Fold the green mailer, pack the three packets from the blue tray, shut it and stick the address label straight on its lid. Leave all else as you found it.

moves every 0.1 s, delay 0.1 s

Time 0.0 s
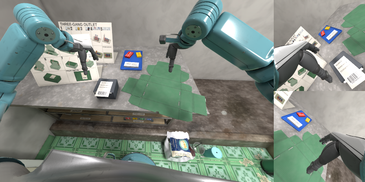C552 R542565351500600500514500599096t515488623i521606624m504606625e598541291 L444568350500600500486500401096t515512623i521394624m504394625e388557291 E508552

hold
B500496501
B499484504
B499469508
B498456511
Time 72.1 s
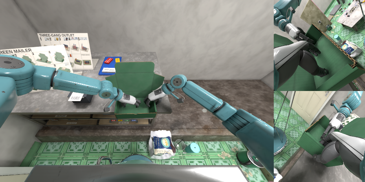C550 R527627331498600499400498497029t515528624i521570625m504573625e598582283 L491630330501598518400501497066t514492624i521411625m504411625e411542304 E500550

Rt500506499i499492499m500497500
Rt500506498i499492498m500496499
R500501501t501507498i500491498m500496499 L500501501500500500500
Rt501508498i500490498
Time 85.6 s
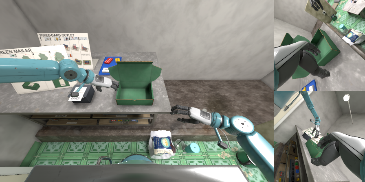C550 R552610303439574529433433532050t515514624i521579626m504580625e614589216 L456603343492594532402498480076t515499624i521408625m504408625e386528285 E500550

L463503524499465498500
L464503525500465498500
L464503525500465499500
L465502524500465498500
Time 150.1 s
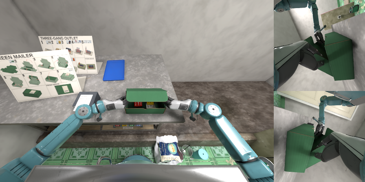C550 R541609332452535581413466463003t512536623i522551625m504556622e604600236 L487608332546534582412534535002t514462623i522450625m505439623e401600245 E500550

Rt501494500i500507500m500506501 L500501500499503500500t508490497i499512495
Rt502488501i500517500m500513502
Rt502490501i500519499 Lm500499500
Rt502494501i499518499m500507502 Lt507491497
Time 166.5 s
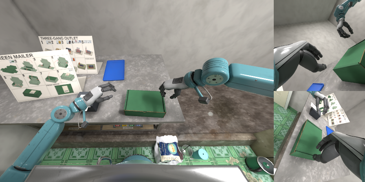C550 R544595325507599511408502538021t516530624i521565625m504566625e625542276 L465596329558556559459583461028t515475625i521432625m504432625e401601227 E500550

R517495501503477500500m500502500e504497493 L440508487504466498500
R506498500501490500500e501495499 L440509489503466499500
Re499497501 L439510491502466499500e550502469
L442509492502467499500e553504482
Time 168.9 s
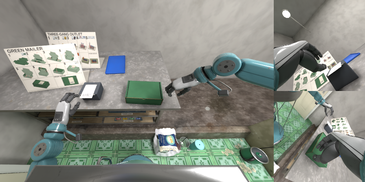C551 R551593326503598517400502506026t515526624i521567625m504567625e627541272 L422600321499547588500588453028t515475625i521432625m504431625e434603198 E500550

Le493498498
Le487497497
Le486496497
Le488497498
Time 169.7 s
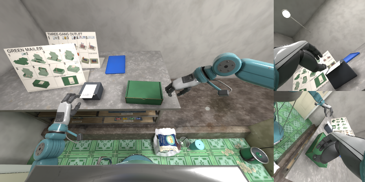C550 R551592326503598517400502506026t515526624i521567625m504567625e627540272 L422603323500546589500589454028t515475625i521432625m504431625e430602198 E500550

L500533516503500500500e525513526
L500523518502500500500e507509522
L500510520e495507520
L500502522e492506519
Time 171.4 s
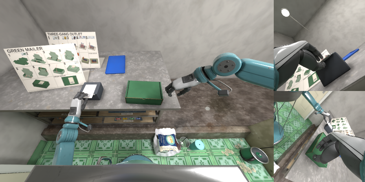C550 R551592326503598517400502506026t515526624i521567625m504567625e627540272 L422615337500542591500591458013t515468624i521439625m504439625e438610215 E500550

Lt500497500i500505500m500505500
Lt500497500i500505500m500505500
Lt500496500i500506500m500505500
Lm500504500
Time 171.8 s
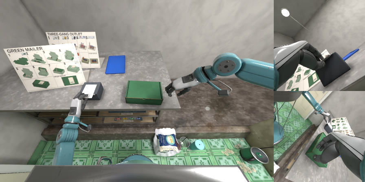C550 R551592326503598517400502506026t515526624i521567625m504567625e627540272 L422615337500542591500591458005t515465624i521444626m504444626e438610215 E500550

Lt500496500i500501499m500500499
Lt500498500i500504499m500502499
Lt500494498i500506498m500503498
Lt501491496i499510496m500505498
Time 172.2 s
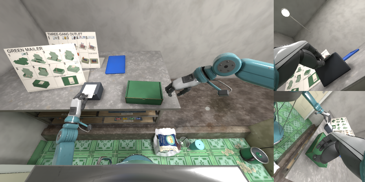C550 R551593326503598517400502506026t515526624i521567625m504567625e627540272 L422615337500542591500591458001t516462625i521447626m504446626e438610215 E500550

Lt501490496i499510496m500505498
Lt501490496
hold
Le507500502
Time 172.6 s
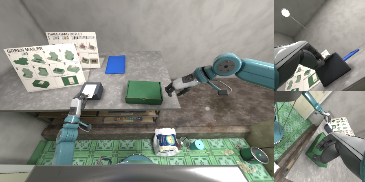C550 R551593326503598517400502506026t515526624i521567625m504567625e627541272 L422615337500542591500591458000t515461624i521448626m504448625e438610215 E500550

Le511501503
L500493497
L500481494
L500467492
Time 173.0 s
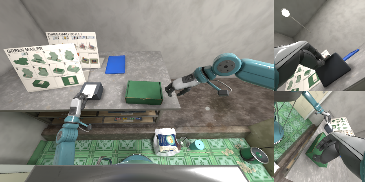C551 R550593326503599517400502506026t515526624i521567625m504567625e627541272 L421614337499542591500591458000t515461624i521449626m504448625e440610216 E500550

L502456492
L517459504
L535469517501501500500
L549479526e491506530
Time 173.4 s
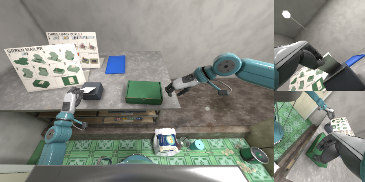C550 R551592326503598517400502506026t515526624i521567625m504567625e627541272 L424598336499543590500590457000t516460623i521450625m504449625e426607211 E500550

L555487529501501500500
L560494525501502500500
L562497520e529509529
L564499512501502500500e525505524
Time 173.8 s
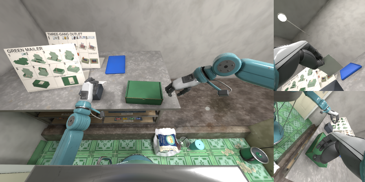C551 R551593326503598517400502506026t515526624i521567625m504567625e627540272 L447592346501541591499591459000t516460623i521450625m504449625e428611225 E500550

L565500505501502500500e515503522
L566502499501502500500e508501524
L565503497501502500500e504500529
L565503496501502500500e505498535
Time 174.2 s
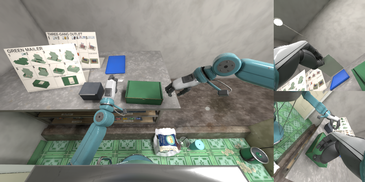C550 R551593326503598517400502506026t515526624i521567625m504567625e627541272 L474592350503540592499592460000t516460623i521450625m504449625e436612235 E500550

L566504496501502500500e517497532
L566504496501502500500e533497522
L565503496501502499500e536494522
L544502497e522494518
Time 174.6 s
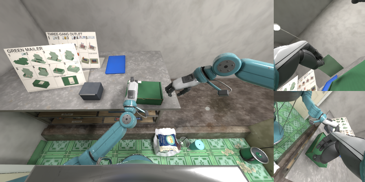C551 R551593326503598517400502506026t515526624i521567625m504567625e627541272 L498593348504538592498592462000t516460623i521450625m504449625e444611247 E500550

L518501499500501500500
hold
hold
R495504520 L499511501e494500506
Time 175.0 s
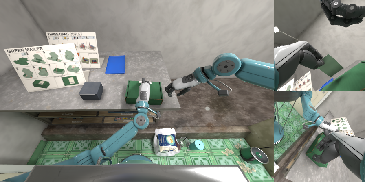C551 R551593326503598517400502506026t515526624i521567625m504567625e627541272 L513594347505537593498593463000t516460623i521450625m504449625e450610252 E500550

R489509540 L499521501500499500500e492499511
R485511549 L499525500e494499507
R486510549 L499522497500499500500e497500501
R487510548 L500519493
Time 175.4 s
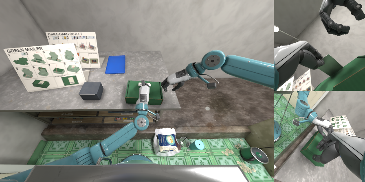C551 R547596339503599516400502506026t515526624i521567625m504567625e620542282 L513600347505537593498593463000t516460623i521450625m504449625e448609254 E500550

R487511548 L500517493
R486511549 L499515494
R487509546 L499513494
R492506528 L500507496
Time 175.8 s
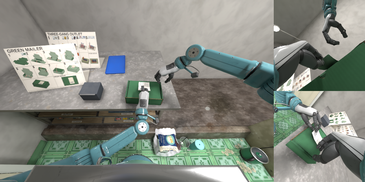C551 R541600359503599516400502506026t515526624i521567625m504567625e605546295 L513608345504537593498593463000t516460623i521450625m504449625e447610253 E500550

R497502510
hold
hold
hold
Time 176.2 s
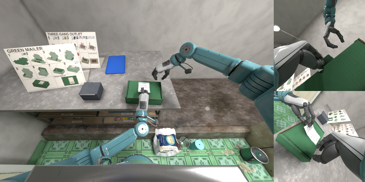C550 R539602366503599517400502506026t515526624i521567625m504567625e598548300 L513610344504537593498593463000t515460623i521450625m504449625e447610253 E500550

hold
R501500501
R501499501
hold
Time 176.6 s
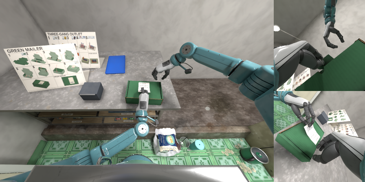C550 R539602366503599517400502506026t515526624i521567625m504567625e598548299 L513610344504537593498593463000t515460623i521450625m504449625e447610253 E500550

hold
hold
R483503500e491497505
R467506500
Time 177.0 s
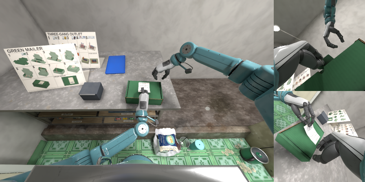C550 R539601367503599517400502506026t515526624i521567625m504567625e598548300 L513610344504537593498593463000t515460623i521450625m504449625e447610253 E500550

R459508499
R461509499
R465510499
R469512499
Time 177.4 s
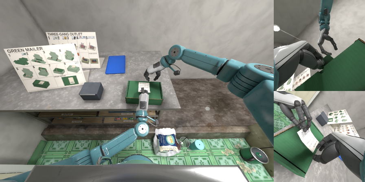C551 R526604367503599517400502506026t515526624i521567625m504567625e589548304 L513610344504537593498593463000t516460623i521450625m504449625e447610253 E500550

R478515500
R488517501
R496516501
R499512500
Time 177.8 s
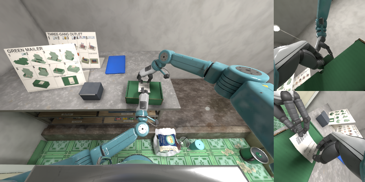C550 R515611366503599517400502506026t515526624i521567625m504567625e582552306 L513610344504537593498593463000t516460623i521450625m504449625e447610253 E500550

R501508499
R502507500500500499500i500502501
hold
Rt500502500
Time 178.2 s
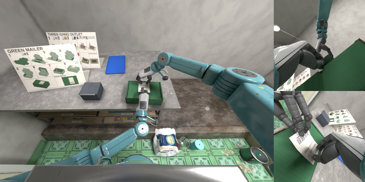C550 R514612367502598517400501506025t515526624i521565624m504567625e581553306 L513610344504537593498593463000t516460623i521450625m504449625e447610253 E500550

Rt500507499i500499500m500498500 Lt500493498i499506498
Rt500510498i500497500m500497499 Lt500498499i500502499m500501499
Rt500498500i501502501m500500501 Lt500501500i500499500m500499500
Ri501503501m500501500 Lt500501500m500498500
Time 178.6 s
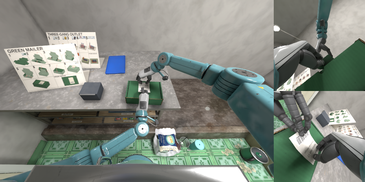C550 R514612367502598517400501506019t516531623i521565624m504566625e581553306 L513610344504537593498593463000t515461623i521450625m504449625e447610253 E500550

Ri501504502m500502501 Lt500502500i500498500m500497500
Rt500497501i501505502m500501500 Lt500503500i500497500m500497500
Lt500507500i500492500m500493500
Ri500505502 Lt500508500i500491500m500493500
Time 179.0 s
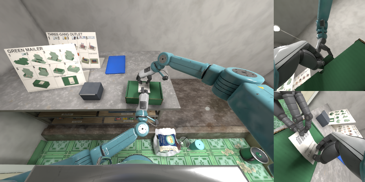C550 R514612367502598518400501506025t515527624i521565625m504567625e581553306 L513610344504537593498593463001t515463623i521448625m504446625e447610253 E500550

R502507499 Lt500508500
Ri500506501 Lt500507501
hold
L500499500
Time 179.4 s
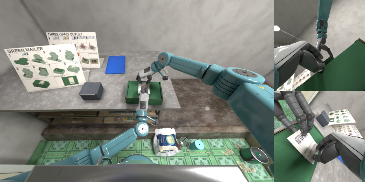C550 R514612367502598518400501506025t515526624i521565625m504567625e581553306 L513610344504537593498593463017t515471624i521439625m504439625e447610253 E500550

Ri501507502 L500499500
L500499501
L500499500t500500501
L500500494t500499500
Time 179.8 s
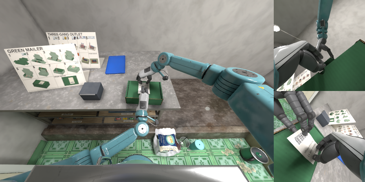C550 R514612367502598518400501506025t515526624i521566625m504567625e581553306 L513609344504537593498593463020t515474625i521439625m504439625e447610253 E500550

Ri501508501 L499500487
Ri500508501 L499500482t500497499
L500499481499501500500
L499501480497508501500t501497499
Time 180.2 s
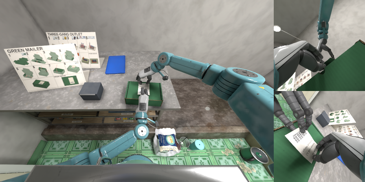C550 R514612366502599517400501506026t515526624i522567625m504567625e581553305 L512609340504537593499593463020t514474625i521439625m504439625e446611250 E500550

L496503479494516502500t501496499e463502490
L494506480491525504500t502496499e447498496
Ri499504501e499498501 L492508484490530505500e440491504
L492509488489533504500e439484514
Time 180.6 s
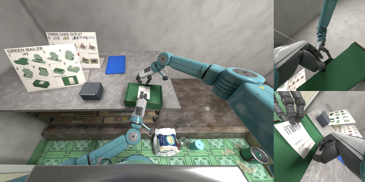C550 R514612367502598517400501506027t515526624i521569625m504567625e581553306 L512611332522545587487589457015t515469624i521439625m504439625e433611247 E500550

Ri500503501 L493512490489532504500t500503501
L495520495492523503500t500505501
L497527502496513501500t500504501
R503506501i500503502 L499527507498505501500t499501500
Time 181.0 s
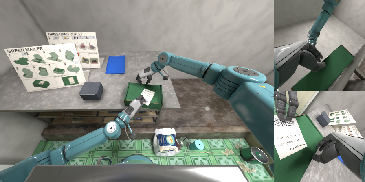C550 R514612366502598517400501506027t515526624i521568625m504567625e582552306 L510616327551557564464582456015t516469624i521439625m504439625e412604253 E500550

R502505500 L500530509t499499501m501504500
R501506493i500501501 L501527509497500502500t499497500i500508498m501509498
R501506484 L500524506i499513498m501514497
R501507479 Lt499496499i499512498m501509497
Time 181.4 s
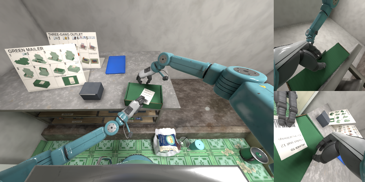C550 R514612366502598518400501506027t515526624i520569627m504567625e583552306 L510620329555555562463583459028t516470625i522427627m504426628e413605252 E500550

R501507479i501501500 Lt499494498i499514497
R500506479
R500506478i502500500 Lm500511497
R501506478i502500500e512495496
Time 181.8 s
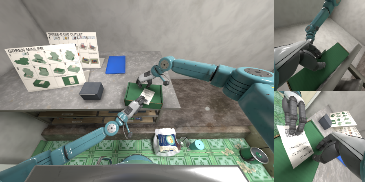C550 R513612357502598518400501507027t515526624i520568626m504567625e590551304 L510620329555555562463583459029t517468624i522424627m504423627e413605252 E500550

R501506479i502500499
R501506479
R501506480
R501505487
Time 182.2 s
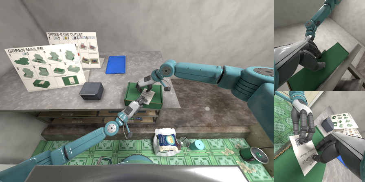C550 R513612349502598518400501506026t515526624i521567625m504567625e594550302 L510621329556555562463583459029t517468624i522424627m504423627e413605252 E500550

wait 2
Ri500500501
hold
Ri500499501
R502503501t500497500i501503500m500503500
R502496501t500493500i501508500m500507500 L501519501t499500500i499513498m500510498
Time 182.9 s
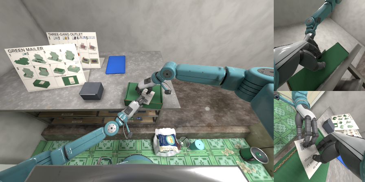C550 R513613344502598518400501507026t515526624i521568626m504567625e596550302 L510621329556555562463583459029t517468624i522424627m504423627e413605252 E500550

R503486502i501509500 L498518496t499507500i499507498m500506498
R509472503i500505500 L487509493t499513501i499503499m500503499
R518465502i499500500e515480494 L474499494t499513501m501506498
R532469502e523482488 L463488498i499508499m501509498
